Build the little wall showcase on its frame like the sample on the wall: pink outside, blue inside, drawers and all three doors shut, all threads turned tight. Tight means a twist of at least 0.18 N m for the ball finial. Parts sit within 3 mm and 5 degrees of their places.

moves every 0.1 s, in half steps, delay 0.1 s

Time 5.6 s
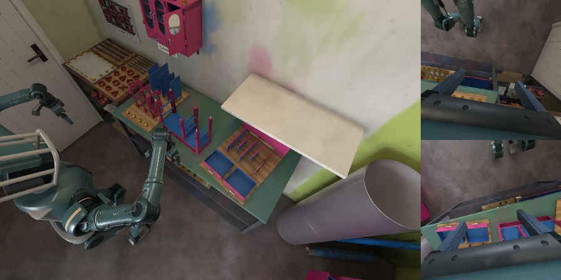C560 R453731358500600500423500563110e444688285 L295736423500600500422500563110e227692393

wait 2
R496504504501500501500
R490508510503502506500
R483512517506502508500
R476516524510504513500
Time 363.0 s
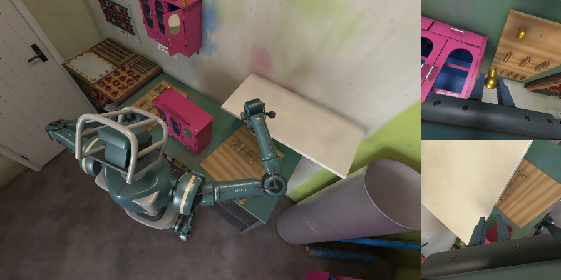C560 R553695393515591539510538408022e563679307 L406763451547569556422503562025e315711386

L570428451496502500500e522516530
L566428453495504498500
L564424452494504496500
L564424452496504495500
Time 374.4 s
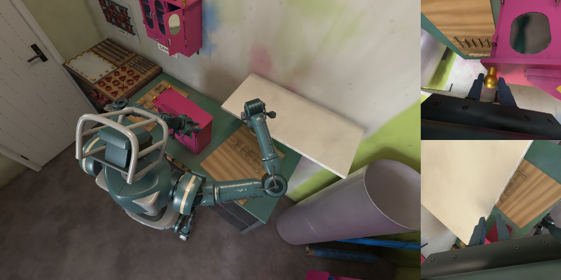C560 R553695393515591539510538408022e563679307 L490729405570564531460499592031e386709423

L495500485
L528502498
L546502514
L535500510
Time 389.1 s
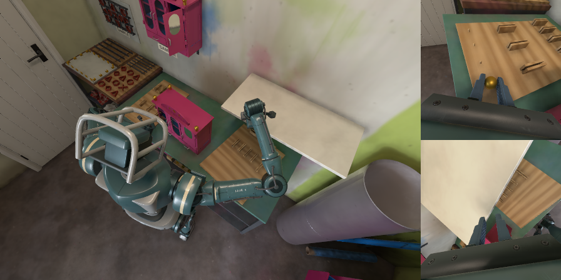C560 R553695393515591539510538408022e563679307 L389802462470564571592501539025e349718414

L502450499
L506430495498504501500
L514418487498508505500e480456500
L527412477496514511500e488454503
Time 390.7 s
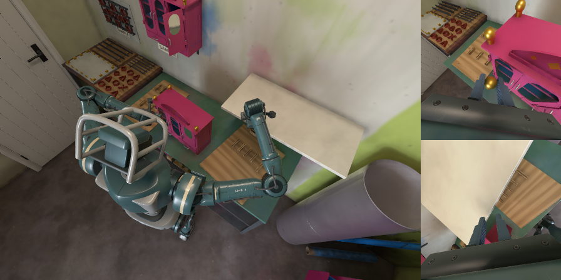C560 R553695393515591539510538408022e563679307 L425732433495571570594528479025e357682419

L584428462491520484500
L587432465491518480500
L593436467490518478500
L600446475492518477500
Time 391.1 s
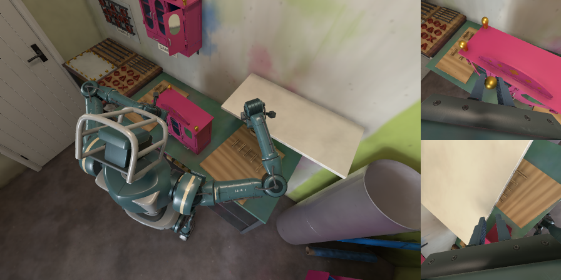C560 R553695393515591539510538408022e563679307 L444717425514575565592513464025e367676420

L607456480495518478500
L612466491499518483500
L616478498501518487500e571492501
L617492507504518489500
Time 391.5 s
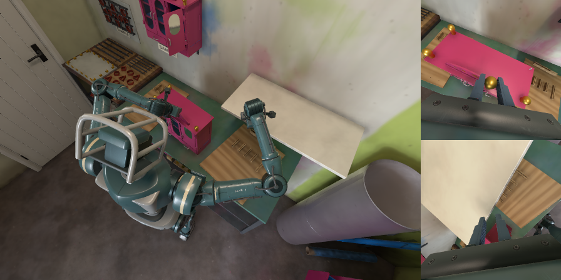C560 R553695393516591539510538408022e563679307 L464710423530574560589502454025e377674421

L616502514508518490500
L614508519509518491500
L610512521510518493500
L608518520511518495500
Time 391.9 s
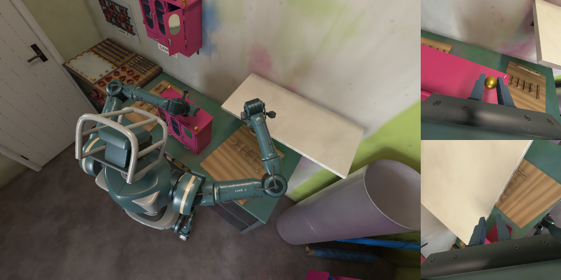C560 R553695393516591539510538408022e563679307 L489710425542569559582499442025e394675420

L600526518511516495500
L570544515507510497500
L537558510505506498500
L513558505
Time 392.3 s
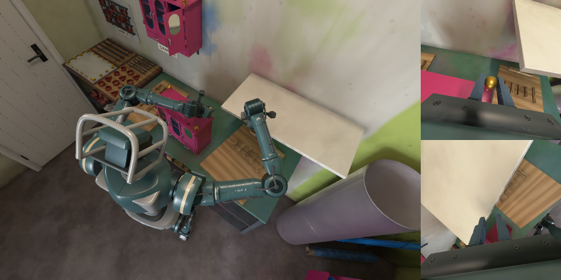C560 R553695393515591539510538408022e563679307 L508719429550564558575501434025e408682418

L502548504
L498528501
hold
hold
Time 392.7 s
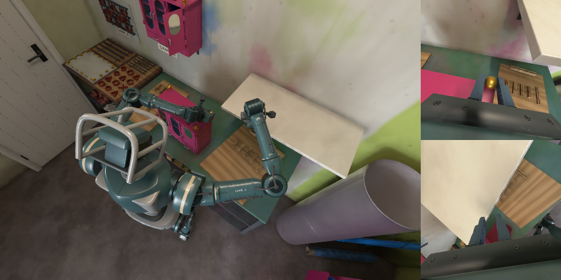C560 R553695393515591539510538408022e563679307 L508726429550564559575501434025e409686418

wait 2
L499504498
L498510496
L498512496
L499510498
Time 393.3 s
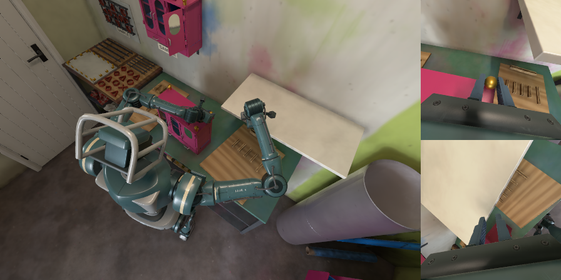C560 R553695393515591539510538408022e563679307 L508727428550564559575501434025e409686418

L500506500
hold
hold
L500504500
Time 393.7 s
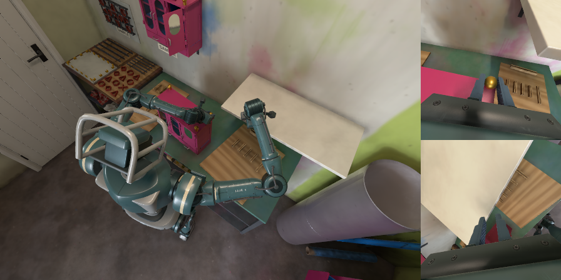C560 R553695393515591539510538408022e563679307 L508728428550564559575501434025e409687418

L500508500500504500500
L502506499500516500500
L501506497498530501500
L501506497498538501500
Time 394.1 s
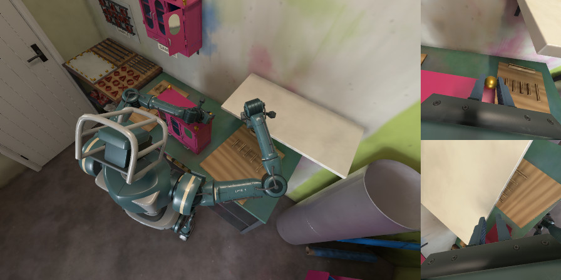C560 R553695393515591539510538408022e563679307 L508728428555563555570501428025e407687419

L503506497498540501500
L501506497501540502500e465500509
L501506497501536502500
L502506499500522500500
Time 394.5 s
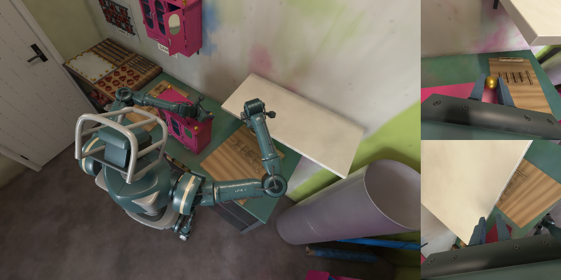C560 R553695393515591539510538408022e563678307 L509728428569563534544501410025e397688422

L500506500
hold
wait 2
L500502500499500503510
L498500501498500501505
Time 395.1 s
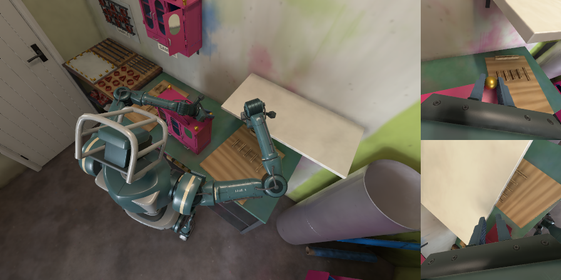C560 R553695393515591539510538408022e563679307 L509728428571563532541501409025e396688422

L497498503500500500500
L494498505
L485500500
L478500495
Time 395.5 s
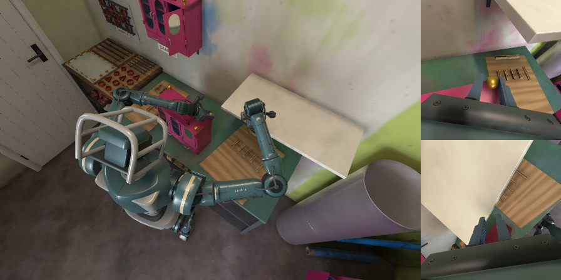C560 R553695393515591539510538408022e563679307 L508728428570563532541501409031e395688422

L484500490
L501500487
L528500498
L544500515
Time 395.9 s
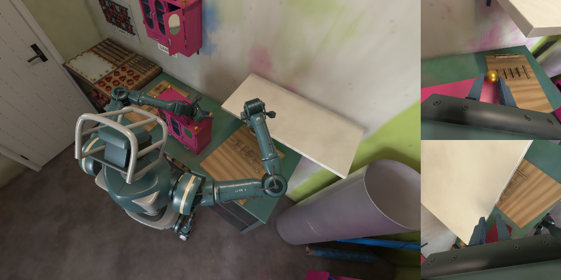C560 R553695393515591539510538408022e563679307 L506728426570563532541501409031e395688422

L531500521
L505500515
L472500502
L456500485
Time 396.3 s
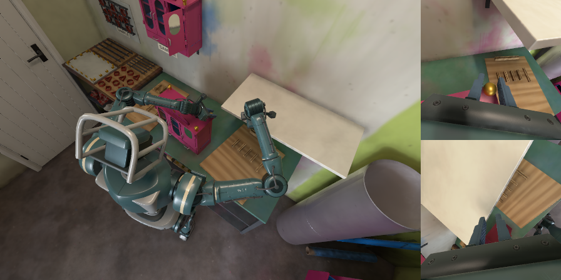C560 R553695393515591539510538408022e563679307 L511728429570564532541501409030e398688422

L468500482
L495500485
L528500498
L544502515
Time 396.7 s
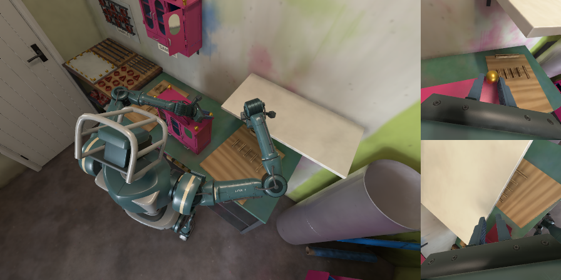C560 R553695393515591539510538408022e563679307 L507728426570563532541501409031e395688422

L531502519
L503500516
L472500502
L456500485
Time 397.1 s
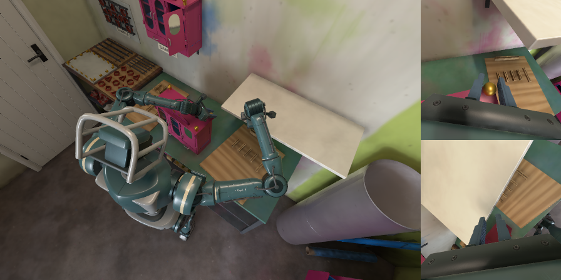C560 R553695393515591539510538408022e563679307 L511729429570564532541501409030e398688422

L467500480
L495500485
L528500498
L544500515
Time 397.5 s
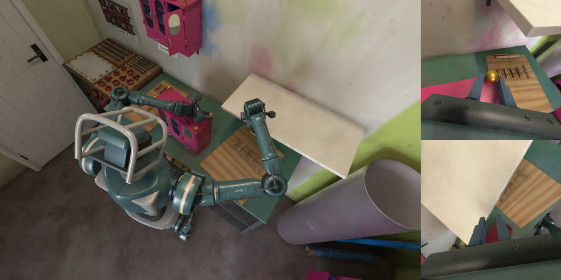C560 R553695393515591539510538408022e563679307 L506729426570563532541501409030e393688423

L531500519
L505500515
L472500502
L456500485
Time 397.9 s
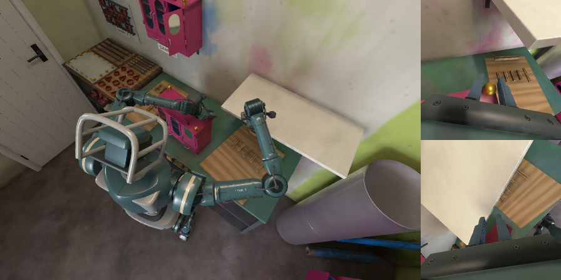C560 R553695393515591539510538408022e563679307 L511729429570564532541501409030e398689422

L468500482
L495500485
L528500498
L544500515
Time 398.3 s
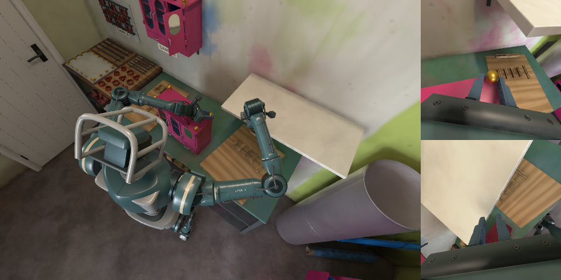C560 R553695393515591539510538408022e563679307 L506729426570563532541501409031e395688422

L531500519
L505500515
L472500502
L456502485
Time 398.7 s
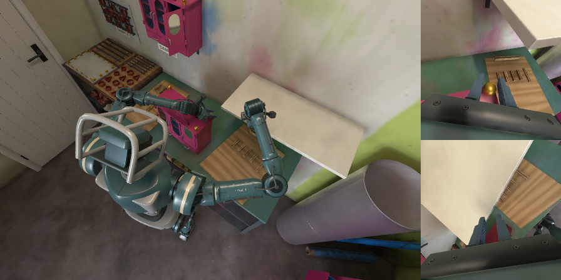C560 R553695393515591539510538408022e563679307 L511729429570564532541501409030e398689422

L468500482
L495500485
L528500498
L544500515
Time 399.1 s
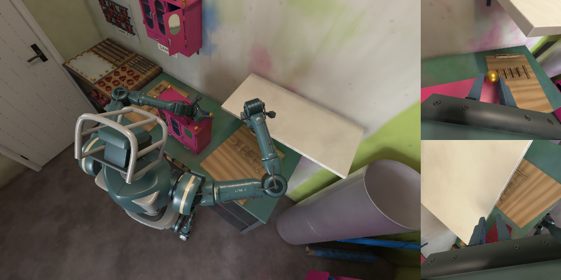C560 R553695393515591539510538408022e563679307 L506729426570563532541501409030e393689423

L531500519e522494495
L503500516
L472500502
L456500485
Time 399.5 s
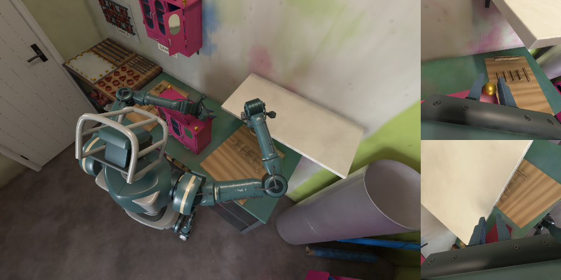C560 R553695393515591539510538408022e563679307 L511729429570563532541500409031e396688422

L467500480
L495500485
L528500498
L544500515
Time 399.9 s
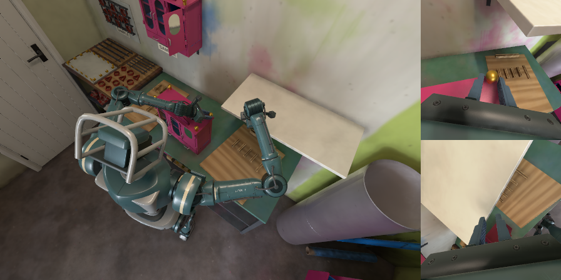C560 R553695393515591539510538408022e563679307 L506729426571563532541501409030e393688423

L531500519
L503500516
L472500502
L456502485
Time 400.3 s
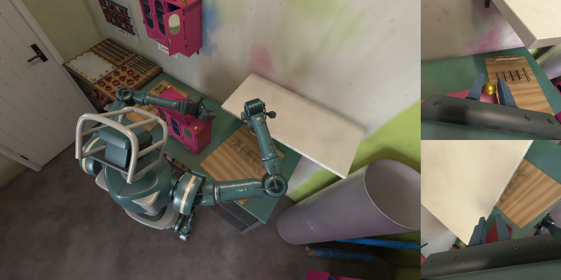C560 R553695393515591539510538408022e563679307 L511729429570563532541501409031e396688422

L469500481
L495500485
L528500498
L544502515
